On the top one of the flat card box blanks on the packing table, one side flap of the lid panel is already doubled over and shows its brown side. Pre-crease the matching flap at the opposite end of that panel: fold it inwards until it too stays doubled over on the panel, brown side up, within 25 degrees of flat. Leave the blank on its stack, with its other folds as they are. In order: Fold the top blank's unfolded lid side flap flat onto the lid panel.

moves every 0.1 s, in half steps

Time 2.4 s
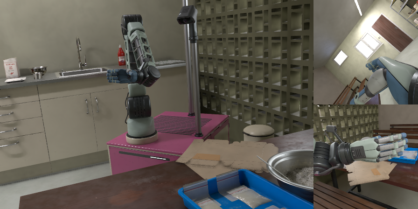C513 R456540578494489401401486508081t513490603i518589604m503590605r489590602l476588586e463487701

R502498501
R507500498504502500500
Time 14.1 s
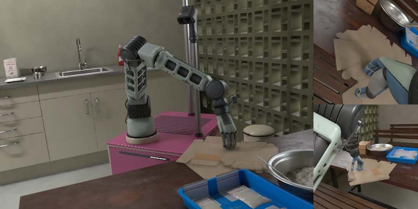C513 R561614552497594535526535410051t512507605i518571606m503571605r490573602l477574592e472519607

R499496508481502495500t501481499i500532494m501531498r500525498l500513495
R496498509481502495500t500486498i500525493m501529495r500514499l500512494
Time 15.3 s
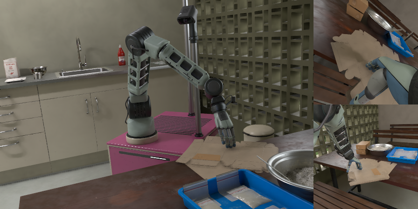C513 R562614555505599516514515402081t513489603i518589604m503590605r490590602l477585587e478509620

R503498510496510500500
R503498510496508500500
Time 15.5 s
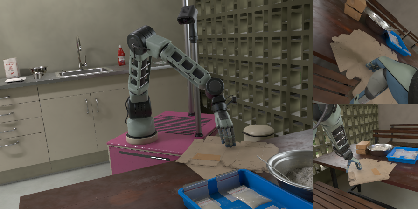C513 R562614556506599514510514401081t513489603i518589604m503589605r490590602l477585587e479508622

R501498509496508499500
R503498510496508499500
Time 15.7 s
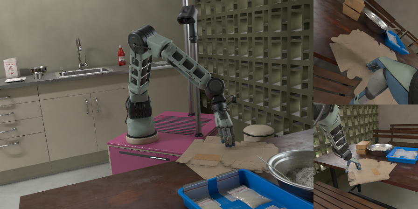C513 R562614557507599513507512401081t513489603i518589604m503589605r490590602l477586587e481507623

R501500509494508500500
R503504510489508500500
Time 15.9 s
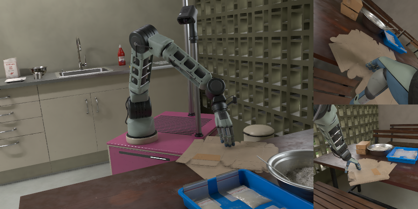C513 R562614557507599510504509401081t513489603i518589604m503589605r490590602l477586587e482507625

R504508508487504501500
R500510504487502501500
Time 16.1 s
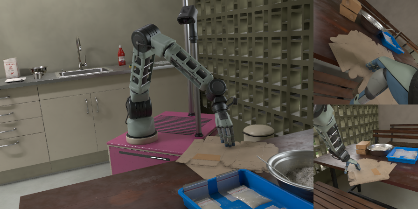C513 R563616558507600504503504400081t513489603i518589604m503589605r490590602l477586587e485506626

R499510504490500498500
R500510504
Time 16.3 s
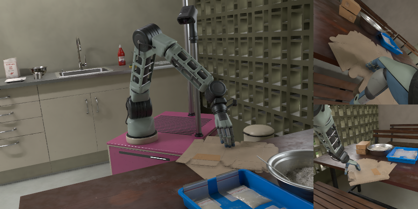C513 R563616558508600501503501400081t513489603i518589604m503590605r490590602l477586587e486506628

hold
hold
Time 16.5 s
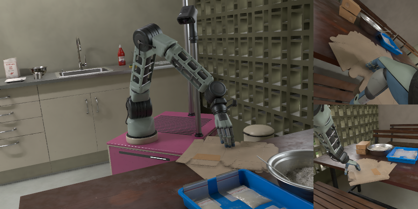C513 R563616558507600500503500400081t513489603i518589604m503590605r490590602l477586587e486506628

R499506502502500501500
hold
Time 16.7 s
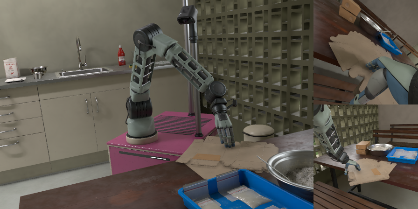C513 R563617558507600500503499400081t513489603i518589604m503590605r490590602l476587587e487506628

Rm501499501
hold
Rt501504501
Rt501507502
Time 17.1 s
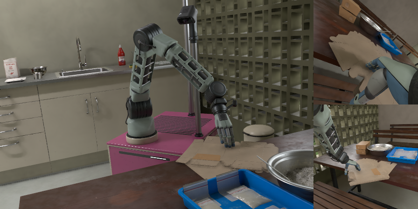C513 R563617558507600500503499400081t513491603i518589604m503590605r490590602l476587586e487506628

Rt501507502
Rt501507502
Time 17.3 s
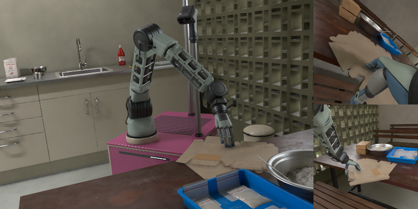C513 R563617558507600500503499400081t514496605i518589604m503590605r490590602l476587586e487506628

Rt501507501
Rt501507501
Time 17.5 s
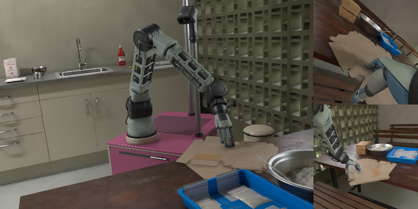C513 R563617558507600500503499400077t514500606i518589604m503590605r490590602l476587586e487506628

Rt501506501m500500501
Rt501506500
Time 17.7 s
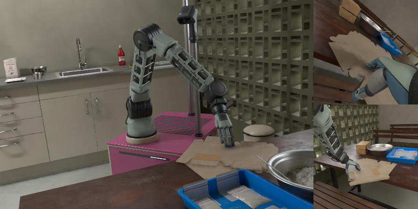C513 R563617558507600500503499400074t515503606i518589604m503590605r490590602l476587586e487506628

Rt501506500
Rt501506500
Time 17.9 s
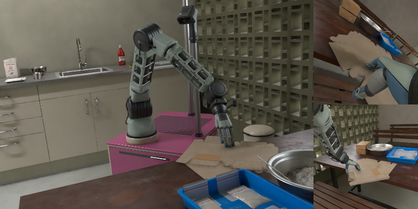C513 R563617558507600500503499400071t515506606i518589604m503591605r490590602l476587586e487506628

Rt501507500
Rt501507500m500499500
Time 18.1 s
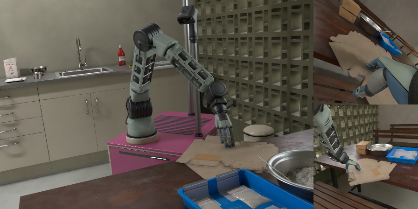C513 R563616558507600500503499400069t516509606i518589604m503591605r490590602l476587586e487506628

hold
Rt500504500
Rt500502500m501499501
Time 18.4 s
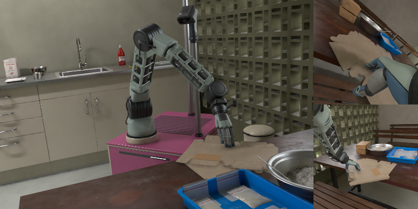C513 R563617558507600500503500400067t516510606i518589604m503591604r490590602l476587586e487506628

R498502499506500500500
R498500499511500500500
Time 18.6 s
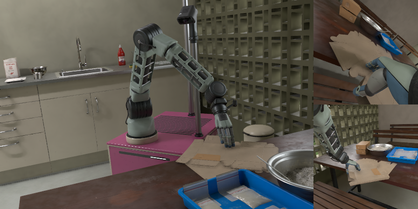C513 R563616558507600501503501400068t516510606i518589604m503591604r490590602l476587586e486506628

R499500497513500500500
R499500497515498501500e491508484
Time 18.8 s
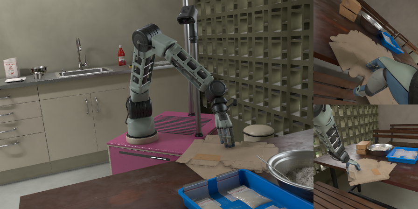C513 R563616558507600504503504400067t516510606i518589604m504591604r490590602l476587586e485506627

R499498497517498500500t500503500
R501498498517500500500t500504500
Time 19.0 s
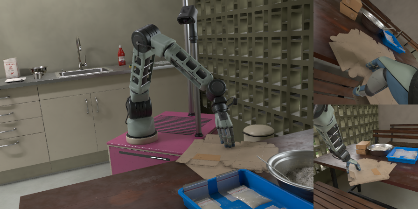C513 R563615558506599509503509400067t516511606i518589604m504591604r490590602l476587586e484507625

R501498498517500500500t501504500
R498498499519498501500t501504500
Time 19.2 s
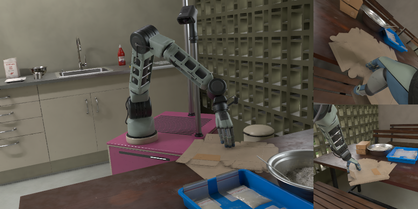C513 R563615557506599514503514401064t517513606i518589604m503591604r490590602l476587586e483508623

R499498497520498499500t501504500
R500500500515498499500
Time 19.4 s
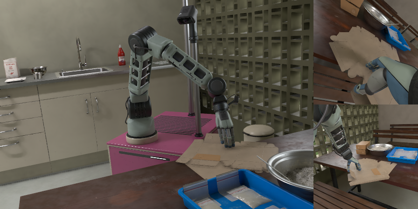C513 R563614557506598521504520402062t517515606i518589604m504591604r490590602l476587586e480509621

hold
R499504502
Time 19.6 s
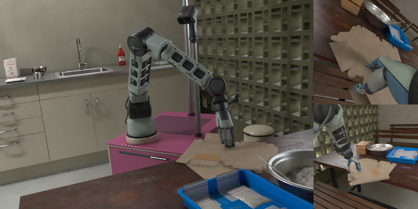C513 R563614557506597523504522403061t517517606i518589604m503591604r490590602l476587586e480510620

hold
hold
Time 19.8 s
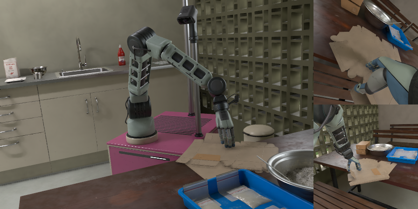C513 R563614557506597523504523403061t518517606i518589604m504591604r490590602l476587586e480510620

hold
R499506502504496500500t495497499i500492501m500492501r500494500l500495503
R498506499503494499500i500485501m500486501r500488500l500490505
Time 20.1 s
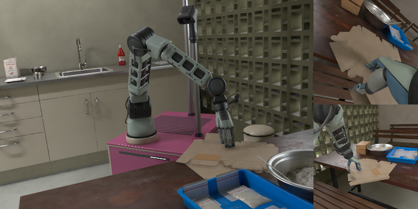C513 R563614557505597523505523403060t517516606i518587605m503590604r490589602l476586587e480510619

R497508497501492498500i500486501m500486501r500488500l500490504
R498508499498492499500t498499499i500489500m500486501r500489500l501489503
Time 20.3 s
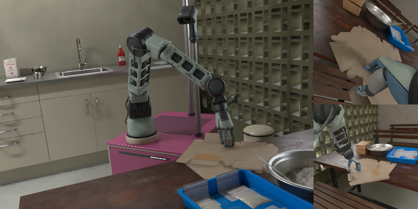C513 R562614556505597522508522403052t513514605i518576605m504581605r490579602l476578591e479510619

R498506499498492499500i500489500m500487501r500488500l500492501
R498506499498492499500i500496500m500487501r500489500l500494500
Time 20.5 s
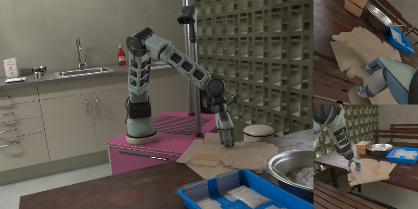C513 R562615556505598521510520403046t513514605i518570606m504574605r490573602l477572592e479510619

R497504497502490501500t500499500i500495500m500495500r500495500l500495500
R498502495508488501500t500498500m500495500r500497500
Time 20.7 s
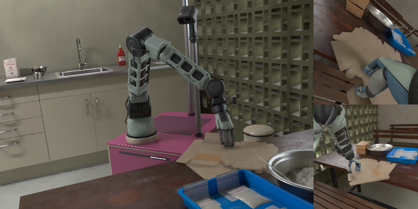C513 R562615555504598521514520403042t513513604i518567606m504568605r490567602l477568592e478510618

R496498492516488502500t500510498i500494499m500499499r500496500l500496500
R495496490522486504500t501523495i499489498m500497499
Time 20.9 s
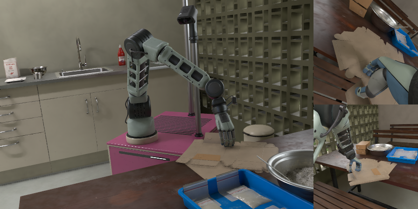C513 R562615555502596526518525405038t513514604i518564605m504566605r490566602l477566592e476513615

R495496490520482503500t502526493i499488497m500496499
R496496492515482501500t501513497i500493499m500494500r500501500l500502500
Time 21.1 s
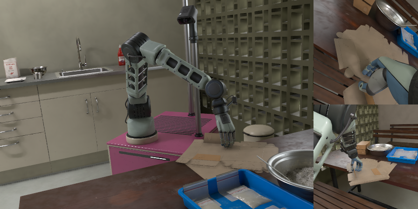C513 R561615553498594534523533409016t514531601i517556604m504564604r490564602l477565592e473517610

R500498494510488502500t499482504i501509502m500501502
R502498494m500503501
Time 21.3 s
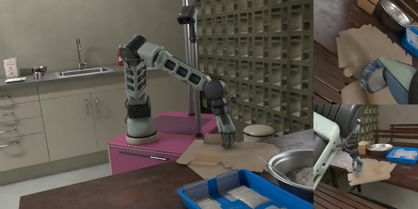C513 R561615553496593537528537411015t514532601i518556604m504561605r490564602l477566592e471519607

R503500497502500501500r500502500
R501500496502502501500i500504500m500504500e509502499
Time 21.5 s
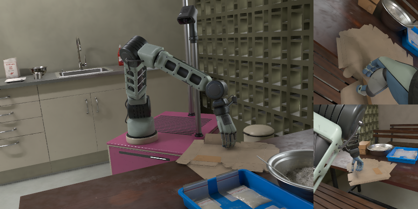C513 R561615552496592538528538412034t513516605i518562605m504563605r490565602l477567592e471520606

R501502496502502501500t500498500m500503501
R503502497502502501500i500505500m500504501
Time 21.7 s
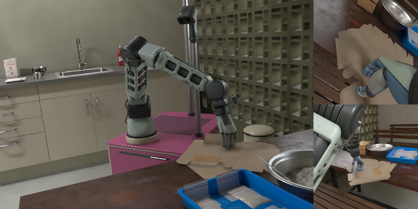C513 R561615552496592539527538412036t513514605i518562605m504563604r490565602l477567592e472520606

R501502498
Ri500505501
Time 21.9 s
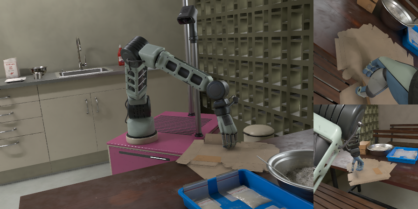C513 R562615551496592539526539412036t513514605i518562605m504563604r490565602l477567592e472520606

Ri500506501m499505502
hold
Rt500497499i500510500m499509501r499505500l500503500
R499500504493504497500t500488500i500520499m500517501r500512500l501508500
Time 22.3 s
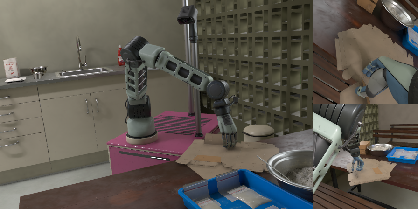C513 R562614551496592539527539412038t513513605i517563605m503563605r490566602l477568592e472520606

R498496506482508496500t500482500i500529497m500528499r500514501l500516496
R497494507477510493500i500528496m500528498r500516500
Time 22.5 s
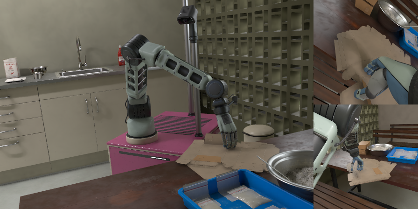C513 R562614551498594533525533409059t513504605i517576605m503574605r489575603l477576591e473517609

R495496507479510494500i500522495m500525497
R494496504484514496500i500501500m500518497r500504499
